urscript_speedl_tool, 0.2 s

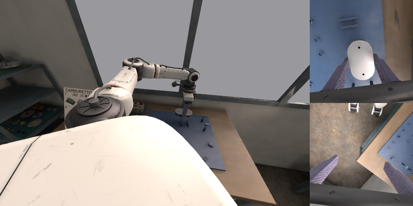R 347 165 46, 0 100 0, -34 0 94, 128. L 193 478 516, 1 100 0, 16 0 99, 64. Base. Head 70 38. Camera 588, 0 61 79, 100 0 0

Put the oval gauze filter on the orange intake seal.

speedl(in_tool([0.000, 0.000, 0.000, 0.00, 0.00, 0.00]), a=5) # right
rq_move(0) # right
speedl(in_tool([0.148, 0.096, -0.138, 0.00, 0.00, 0.00]), a=5) # left
rq_move(136) # left
set_base([0.000, 0.000, 0.00])
set_head([0.00, 0.00])
